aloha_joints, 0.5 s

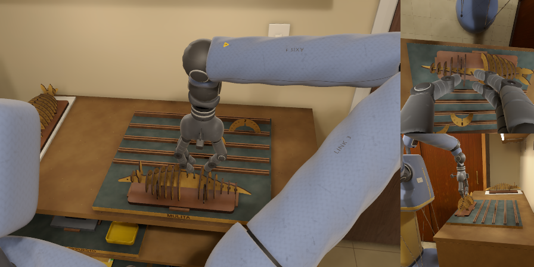R joints 129 43 -114 129 -70 24 85, 586 -169 158, 0 9 -100, -1 100 9, 26, tips 0 -25 176, 15 23 178, -15 23 178. Torso joints 591. Base. Camera -147 -307 905, 75 13 -65, 14 -99 -4
[2.245, 0.745, -1.994, 2.253, -1.217, 0.416, 1.488, 0.17, 0.000, -0.025, 0.176, 0.015, 0.023, 0.178, -0.015, 0.023, 0.178, 0.591, 0.000, 0.000, 0.000]

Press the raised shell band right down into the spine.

[2.237, 0.674, -1.960, 2.232, -1.196, 0.441, 1.561, 0.50, 0.000, -0.050, 0.177, 0.015, 0.048, 0.178, -0.015, 0.049, 0.178, 0.583, 0.000, 0.000, 0.000]
